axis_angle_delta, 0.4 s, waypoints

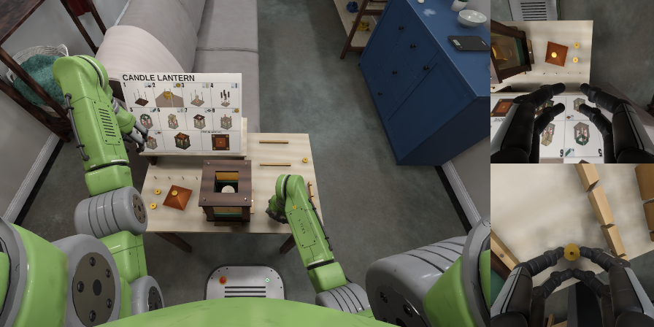R 348 -131 830, -1 0 -100, -47 -88 0, 19, tips 19 -18 146, 18 17 146, -18 6 142, -18 -6 142. L 493 348 1098, 0 0 -100, 5 100 0, 21, tips 18 19 147, 18 -18 146, -18 -19 147, -18 19 147. Base. Camera 100 0 1656, 50 0 -87, 0 -100 0

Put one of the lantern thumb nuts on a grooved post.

right position: -0.2 1.1 12.8; rotation: 0.00 0.01 1.00 27.2; gripper: 0.4; thumb: 0.0 1.2 -0.5; index: 0.0 -1.5 -0.6; middle: 0.0 -0.5 -0.2; ring: 0.0 0.5 -0.2
left position: 0.0 0.0 0.0; gripper: 2.1; thumb: 0.0 0.0 -0.1; index: 0.0 0.0 0.0; middle: 0.0 0.0 0.0; ring: 0.0 0.0 0.1
base: 0.0 0.0 0.0
